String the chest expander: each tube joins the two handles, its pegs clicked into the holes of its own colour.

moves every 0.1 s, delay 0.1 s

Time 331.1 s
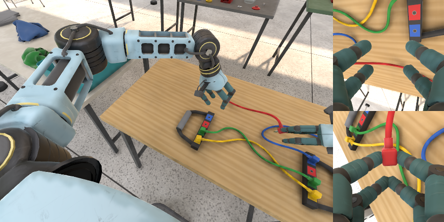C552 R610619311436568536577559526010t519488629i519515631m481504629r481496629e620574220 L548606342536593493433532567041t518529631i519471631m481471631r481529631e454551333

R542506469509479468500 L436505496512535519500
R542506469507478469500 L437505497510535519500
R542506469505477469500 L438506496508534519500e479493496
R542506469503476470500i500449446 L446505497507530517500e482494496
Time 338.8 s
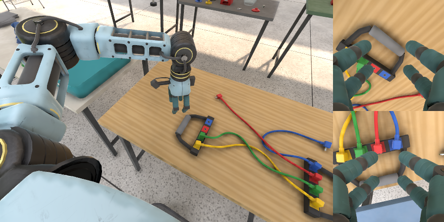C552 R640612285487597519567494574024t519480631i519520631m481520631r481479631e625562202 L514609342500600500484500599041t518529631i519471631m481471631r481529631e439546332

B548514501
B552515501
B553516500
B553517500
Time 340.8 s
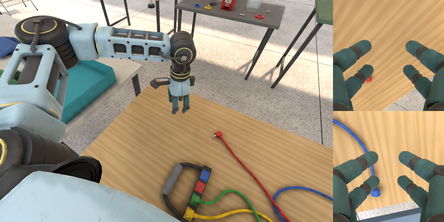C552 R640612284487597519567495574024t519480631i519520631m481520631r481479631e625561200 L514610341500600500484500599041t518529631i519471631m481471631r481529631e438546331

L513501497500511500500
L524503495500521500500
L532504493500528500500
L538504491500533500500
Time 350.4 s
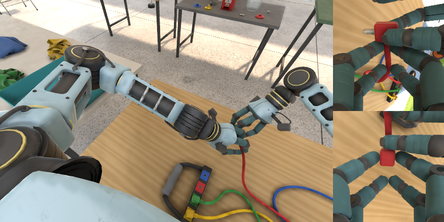C552 R564615316441578478421439497017t519482631i519516631m481507631r481493631e602574252 L562615302579562499562421499003t518507632i519488632m481490633r481510633e451563332

Rt500524489i500466480m500468477r500532477
Rt500536476i500453458m500455453r500545453
Rt500538472i500451450m500454445r500546446
Rm500455446 Lt500475486i500535479m500534477r500465477
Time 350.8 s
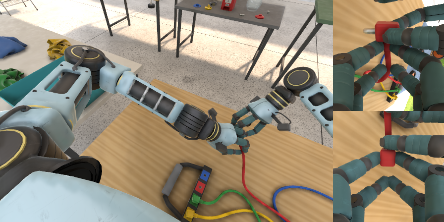C552 R564615316441578478421439497011t519486629i519513630m481504630r481495630e602574252 L562615302579562499562421499003t518507632i519488632m481490633r481510633e451563332

Rt500535474i500451449r500545447
Lt500479488i500531482m500530480r500469480
Rt499535475 Lt500495495i500513492m500512491r500487491
Lt500514499i500492499m500490498r500510498
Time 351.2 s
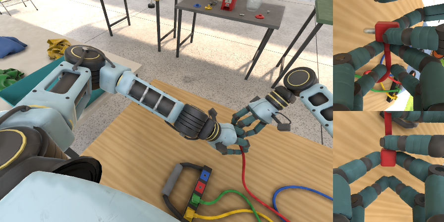C552 R564615316441578478421439497010t519486629i519513630m481504630r481496630e602574252 L562615302579562499562421499003t518508632i519488632m481490632r481510632e451563332

Lt500520499i500483499m500482499r500519499
Lt500521500i500481500m500480500r500521500
Lt500511500i500488500m500486500r500513500
Lt500503500i500496500m500495500r500505500
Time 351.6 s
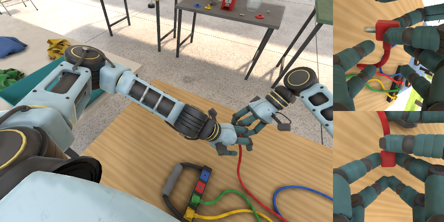C552 R564615316441578478421439497010t518487629i519513630m481504630r481496630e602574252 L562615302579562499562421499039t518528631i519473631m481473631r481527631e451563332

Lt500499500m500500501
L499499499m500501500r500499500
L498498499m500501500
L493494499e495494500
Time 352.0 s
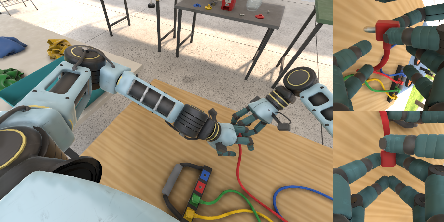C552 R564615316441578478421439497010t518487629i519513630m481504630r481496630e602574252 L562615302579562499562421499041t518529631i519471631m481471631r481529631e451563332

L484488499e485488500
L475482500e475481499
L469477502501501502500e469478497
R498499498e499499502 L465480508504504506500e469468495
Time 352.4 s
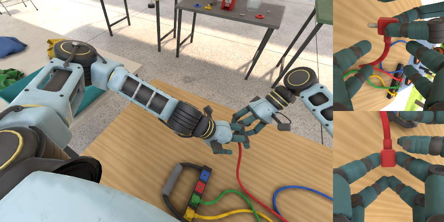C552 R564615316441578478421439497010t518487629i519513630m481504630r481496630e602574252 L555610303578562499562422499041t518529631i519471631m481471631r481529631e444558332

R497500497501499499500 L463486518509509513500e475457493
R492501492504494497500 L462493528514514520500e481452492
R484503485507487493500 L462497536517518525500
R475505478511481489500 L461499539517521527500
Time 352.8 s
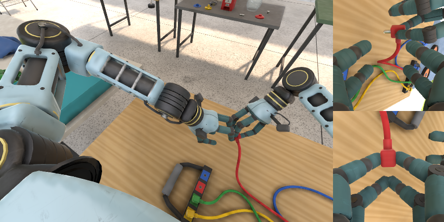C552 R563615315444579477420441493010t518487629i519513630m481504630r481496630e603574251 L545607309569573499572432484041t518529631i519471631m481471631r481528631e437548330

R468506472514476486500 L461500540516524528500
R464507469514472485500t501535476i499451448 L460501540513525529500
R463508467513470485500 L461501540512526529500
R462508467511469485500 L461502540510527529500
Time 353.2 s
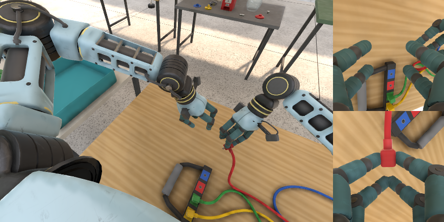C552 R552618305466591478418460459010t518486629i519513630m481504630r481496630e604574249 L530608324539592499580465452041t518529631i519471631m481471631r481528631e434538328

R462508467510468484500 L461502541508528529500e516489502
R463508467508468484500 L464502538506527528500
R463508467506468484500 L469501533504523524500
R463509467504468484500e474489525 L477501524503517518500
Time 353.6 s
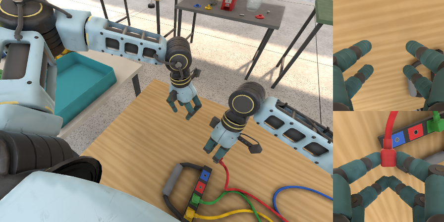C552 R542621296489597479431477432010t518486629i519513630m481504630r481496630e602574252 L519610336513599498570490430041t518529631i519471631m481471631r481528631e437536328

R462509467503468483500e469479530 L486500514502510511500
R466509470502470484500e467472530
R474509475501476487500e468476525
R484507483500483491500e477485516
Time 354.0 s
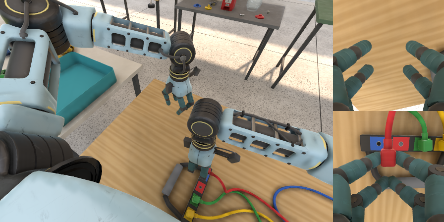C552 R529624285516597484458492409010t518487629i519513630m481504630r481496630e590566263 L514610341501600500562499422041t518529631i519471631m481471631r481528631e441535328

R492505490
hold
Ri499451447
hold
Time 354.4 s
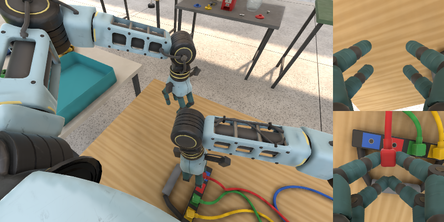C552 R527626283521597485466493406010t518486629i519513630m481504630r481496630e587565265 L514609341501600500562499422041t518529631i519471631m481471631r481528631e441535329

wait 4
L501499498
hold
hold
L500499498
hold
hold
R501505494
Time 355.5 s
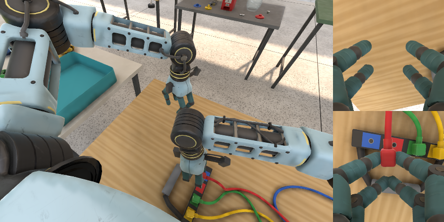C552 R527626283521597485465493406010t518486629i519513630m481504630r481496630e587565265 L514609341501600500562499422041t518529631i519471631m481471631r481528631e441535329

R502511489501499500500
R503518485502499500500t500534477i499451446
R504521484503499500500
R503521487
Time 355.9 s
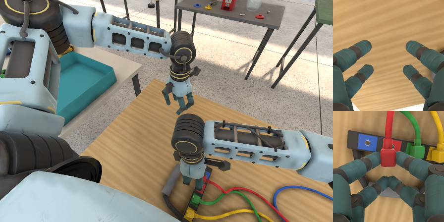C552 R528629281521597486466494406010t518486629i519513630m481504630r481496630e588566264 L514609341501600500562499422041t518529631i519471631m481471631r481528631e441535328

R502518492
R501515496
R500513499
R500513499
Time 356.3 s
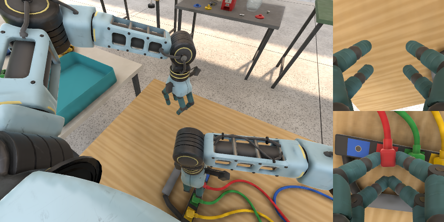C552 R528635278522597488466495406010t518486629i519513630m481504630r481496630e588569263 L514609341501600500562499422041t518529631i519471631m481471631r481528631e441535329

R501513498
R501515498
R501516498
R501515498500500500500t500536474i500451450
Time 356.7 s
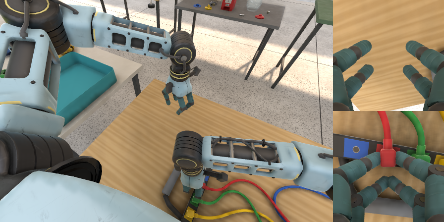C552 R528638279522597488467496406010t518486629i519513630m481504630r481496630e588570263 L514609341501600500562499422041t518529631i519471631m481471631r481528631e441535329

hold
R501506498
R501501498
R501496498
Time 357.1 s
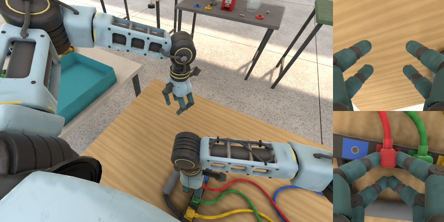C552 R529640279523596488467496406010t519486628i519513630m481504630r481496630e587571264 L514610341501600500562499422041t518529631i519471631m481471631r481528631e441535329

R501492498
R501492498
hold
R500496498
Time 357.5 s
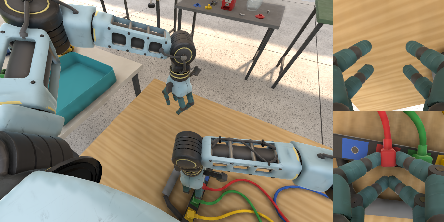C552 R529638278522597488467496406010t518487628i519513630m481504630r481496630e588570263 L514609341501600500562499422041t518529631i519471631m481471631r481528631e441535328

hold
hold
hold
hold
hold
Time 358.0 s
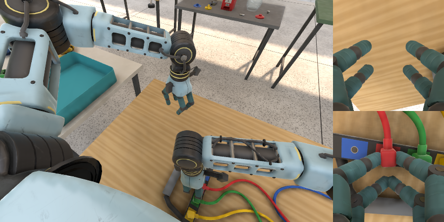C552 R528637278522597488467496406010t518487628i519513630m481504630r481496630e588570263 L514609341501600500562499422041t518529631i519471631m481471631r481528631e441535328

hold
R501498499
hold
hold
R500499499
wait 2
R500502499t500520490i500468480m500470478r500530478
R500505499t501500500i500499500m500499500r500499500
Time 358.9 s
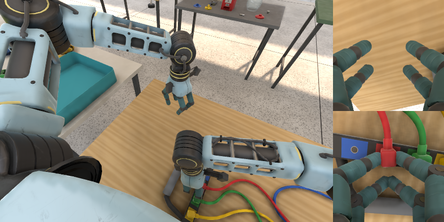C552 R529637278522597488467496406011t518487628i519513630m481504630r481495630e588570263 L514609341501600500562499422041t518529631i519471631m481471631r481528631e441535328

R501506498t500498500i500502500m500502500r500498500
Rt500496500i500504500m500504500r500496500
R500498499t500494501i500505500m500511500r500490500
R499492500t500492501i500505499m500512500r500489500
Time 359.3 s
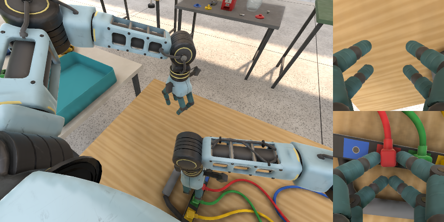C552 R529639278522597488467496406018t519483629i519517631m481508630r481491630e588571263 L514609341501600500562499422041t518529631i519471631m481471631r481528631e441535329

R497482501501501500500t500496501i500503500m500510500r500490500
R498473501501504500500t500501501i500501500m500506500
R505465500503512500500
R514461499506522499500r500499501
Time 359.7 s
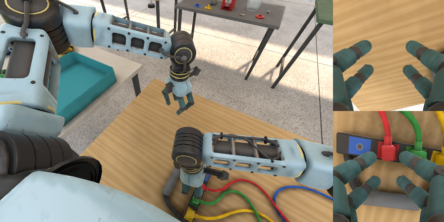C552 R528633279522597488464496407026t519479630i519521631m481519631r481481630e588569263 L514609341501600500562499422041t518529631i519471631m481471631r481528631e441535328

R528466501508530498500
R539475502508535498500e536484479
R548486505508538498500e540490472
R554493507508539499500e540492467
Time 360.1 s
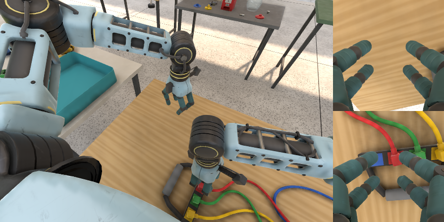C552 R537623280519598490436504423025t519480631i519521631m481520631r481480631e596564260 L514609341501600500562499422041t518529631i519471631m481471631r481528631e441535329

R556497508508539498500
R557499508508539498500
R557499506508539498500
R557500504508539499500
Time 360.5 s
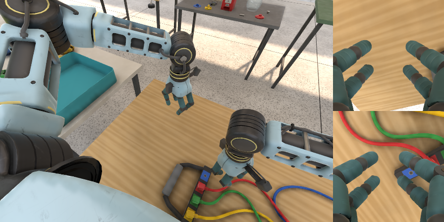C552 R555622283516598490410511459025t519480631i519521631m481520631r481480631e608562248 L514610341501600500562499422041t518529631i519471631m481471631r481528631e440535329

R557500498508539499500
R557500491507539499500
R556499486507539499500
R555499484506539499500
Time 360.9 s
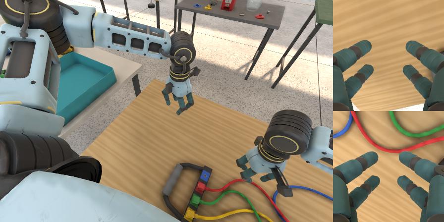C552 R575622281512599493401513509025t519480631i519521631m481520631r481480631e620562229 L514610341501600500562499422041t518529631i519471631m481471631r481528631e440535329

R555499483506539499500
R555498483505539499500
R555497484505539500500
R556495485505539500500e505491458
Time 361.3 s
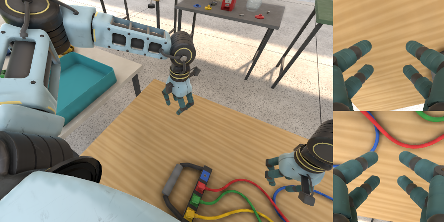C552 R591622277510599494412511546025t519480631i519521631m481520631r481480631e624561216 L514610341501600500562499422041t518529631i519471631m481471631r481528631e440535329

R556494486505539500500
R556494486504539500500
R555493486504539500500
R555493486504539500500
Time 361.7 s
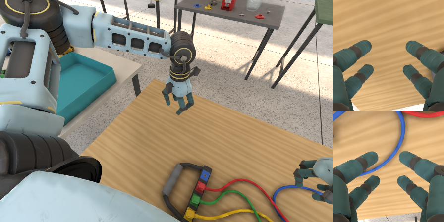C552 R610620273507600496441507580025t519480631i519521631m481520631r481480631e625559203 L514610341501600500562499422041t518529631i519471631m481471631r481528631e440535329

R555493486504540500500
R555493487503540501500
R555493487503539501500
R556493487503539501500
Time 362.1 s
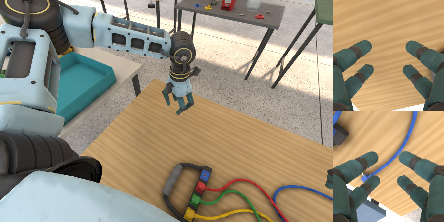C552 R628618268504600497482503598025t519480631i519521631m481520631r481480631e624557194 L514610341501600500562500422041t518529631i519471631m481471631r481528631e440535329

R556493486503539501500
R554493486502539501500
R546494488502533501500
R535495491501526501500
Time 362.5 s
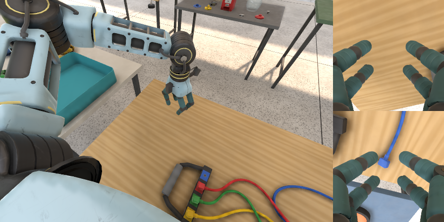C552 R648616264500600499530501595025t519480631i519521631m481520631r481480631e624557191 L514610341501600500562500422041t518529631i519471631m481471631r481528631e440535329

R521497494501516500500
R510498497
hold
hold
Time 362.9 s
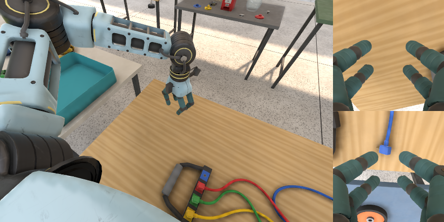C552 R653615262500600500543500590025t519480631i519521631m481520631r481480631e624557192 L514610341500600500562500422041t518529631i519471631m481471631r481528631e440535329

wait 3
R498499500
R497499501
hold
hold
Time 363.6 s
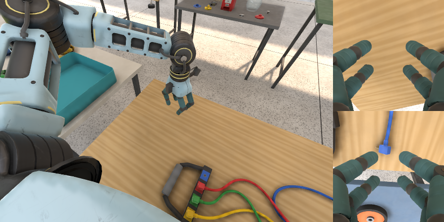C552 R653615263500600500543500590025t519480631i519521631m481520631r481480631e624557192 L514610341500600500562500422041t518529631i519471631m481471631r481528631e440535329

hold
hold
R493493502t500487500i500512500m500513500r500487499
R485486506t500475500i500524500m500525500r500475499
R474476511t500467500i500534500m500534500r500466500
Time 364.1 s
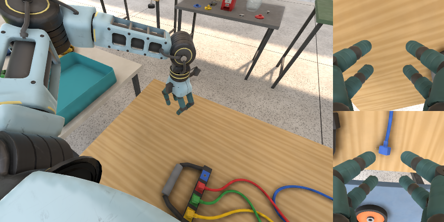C552 R652614263500600500543500590037t519473631i519526631m481526631r481474631e624557192 L514610341500600500562500422041t518529631i519471631m481471631r481528631e440535329

R466469515t500474500i500528500m500527500r500473500e502492507
R466470515
R471475512
R482485507t500499500
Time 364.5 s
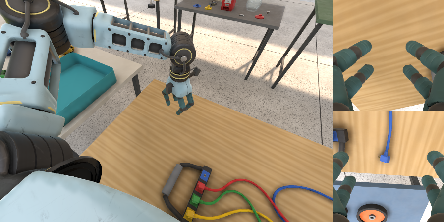C552 R643606268501600500543499590098t519442631i519557631m481556631r481444632e624555193 L514610341500600500562500422041t518529631i519471631m481471631r481528631e440535329

R491492503i500501500
hold
hold
Rm500501500
hold
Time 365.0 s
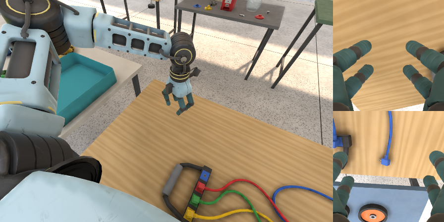C552 R640603269500600500543500590100t519442631i519558631m481557631r481443631e624555194 L514610341500600500562500422041t518529631i519471631m481471631r481528631e440535329

R500504498500501500500t500511500i500489500m500489500r500511500
R504513496500503500500
R510527493500506500500t500511500i500489500m500489500r500511500
R516542490500509500500t500511500i500489500m500489500r500511500
R519553487500511500500t500511500i500489500m500489500r500511500
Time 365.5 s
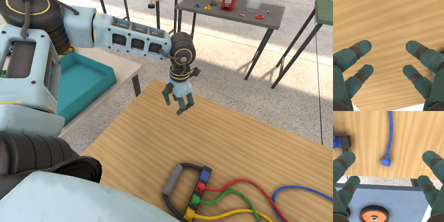C552 R641607268500600500545500589079t519453631i519548631m481548631r481452631e624555194 L514610341501600500562500422041t518529631i519471631m481471631r481528631e440535329

R520558486500511500500t500511500i500489500m500489500r500511500
R517556488500509499500t500511500i500489500m500489500r500511500
R512552491500507499500t500505500i500490500m500490500r500506500
R506544495t500505500i500495500m500495500r500505500
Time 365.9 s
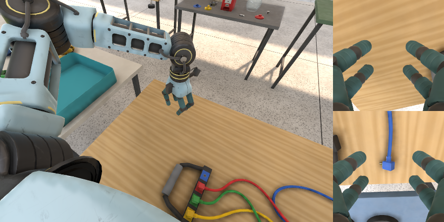C552 R648627264500600500556501583050t519468631i519534632m481534632r481466632e624560193 L514610341500600500562500422041t518529631i519471631m481471631r481528631e440535329

R502534497t500502499i500498499m500498499r500502499
R500522498t500511498i500486497m500486497r500515497
Rt500501500i500498500m500498500r500502500
R499504499
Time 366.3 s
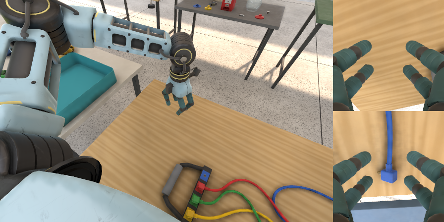C552 R649637263500600499558501581039t519473631i519528631m481527631r481472631e624562194 L514610341500600500562500422041t518529631i519471631m481471631r481528631e440535329

Rr500496501
hold
hold
R498503500505500496500t500505500i500495500m500495500r500505500 Lt500501500i500499500m500499500r500501500
R496508500510500493500
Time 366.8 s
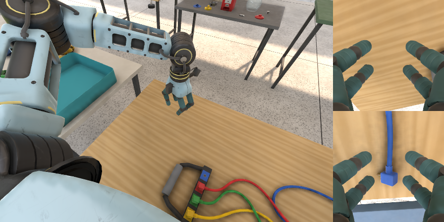C552 R649639263500600500558500581040t519472631i519528631m481528631r481472631e624563194 L514610341500600500562500422041t518529631i519471631m481471631r481528631e440535329

R495514500514500490500t500505500i500495500m500495500r500505500
R494516499514500490500t500505500i500495500m500495500r500505500
R496515499510500493500t500505500i500495500m500495500r500505500
R498511498t500505500i500495500m500495500r500505500
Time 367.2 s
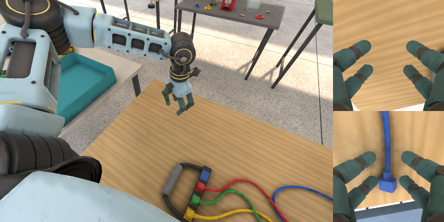C552 R648643264511599513557483580027t519479631i519522631m481521631r481479631e622562187 L514610341500600500562500422043t518530631i519471631m481470631r481529631e440535329

R502507498t500505500i500495500m500495500r500505500
R503504497t500505500i500495500m500495500r500505500
R504502496t500505500i500495500m500495500r500505500
R503501496t500505500i500495500m500494500r500505500
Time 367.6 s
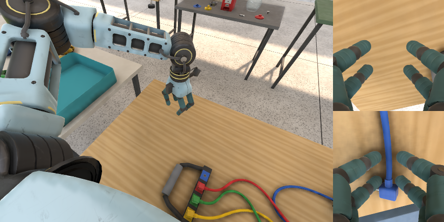C552 R649646263512598516557480580016t519485631i519517631m481516631r481484631e622562186 L514610341500600500562500422043t518530631i519471631m481470631r481529631e440535329

R502501497t500505500i500495500m500494500r500505500
R501501498t500505500i500495500m500494500r500505500
R501501499t500505500i500494500m500494500r500505500
Rt500506500m500493500r500505500
